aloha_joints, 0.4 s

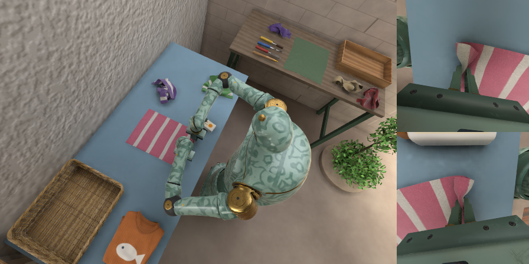R joints 92 24 -107 109 105 -88 23, 398 -72 26, -7 -1 -100, -100 1 7, 7. L joints 64 26 -75 110 105 -122 30, 400 77 27, -6 -1 -100, 100 0 -6, 9. Torso joints 275. Base. Camera 295 417 1148, 8 -43 -90, -90 -42 12
[1.122, 0.452, -1.310, 1.922, 1.829, -2.138, 0.532, 0.08, 1.610, 0.420, -1.874, 1.909, 1.839, -1.532, 0.408, 0.07, 0.275, 0.000, 0.000, 0.000]

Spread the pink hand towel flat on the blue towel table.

[1.224, 0.403, -1.321, 1.704, 2.147, -2.184, 0.454, 0.04, 1.621, 0.384, -1.834, 1.696, 2.193, -1.630, 0.200, 0.04, 0.275, 0.000, 0.000, 0.000]
